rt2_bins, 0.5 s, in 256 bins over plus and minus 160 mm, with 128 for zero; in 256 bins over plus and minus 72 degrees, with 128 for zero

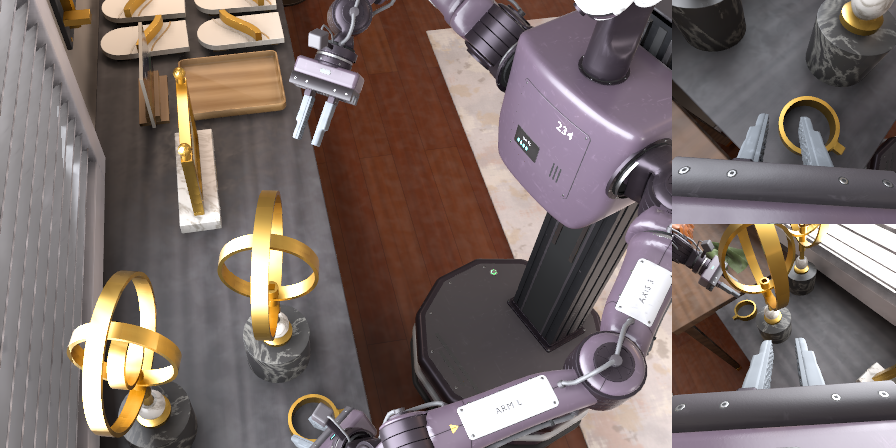R 503 -198 353, 63 46 -63, 59 -81 0, 24. L 700 159 80, 23 -66 -71, -94 -34 1, 32. Camera 875 539 1223, -30 -51 -81, -87 49 1

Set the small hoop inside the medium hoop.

0 128 128 128 128 128 128 200 134 114 96 128 128 128 181
